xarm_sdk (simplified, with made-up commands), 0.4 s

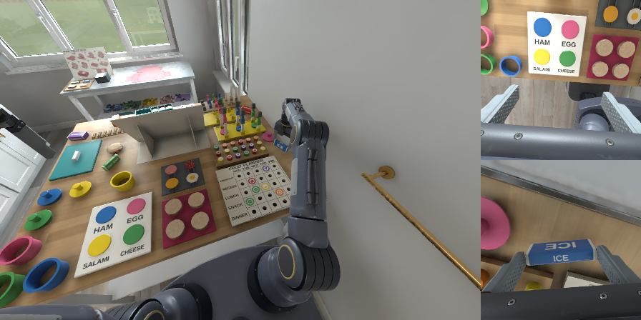R 610 -463 77, -1 0 -100, -92 -39 1, 96. L 402 348 448, 0 0 -100, 0 -100 0, 110. Base. Head -19 49. Camera 48 -25 693, 62 -21 -75, -32 -95 0
right.set_servo_cartesian([610.1, -463.1, 76.7, 179.6, 0.2, -67.2])
right.set_gripper_position(738)
left.set_servo_cartesian([401.8, 348.5, 447.7, -180.0, 0.1, 0.0])
left.set_gripper_position(850)
base.move(0.0, 0.0, 0.0)
head.move(-18.5, 48.7)

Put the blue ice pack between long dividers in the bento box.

right.set_servo_cartesian([602.3, -419.7, 126.1, 179.6, 0.2, -56.7])
right.set_gripper_position(716)
left.set_servo_cartesian([401.5, 348.9, 447.7, -179.9, 0.1, 0.0])
base.move(0.0, -0.1, 0.0)
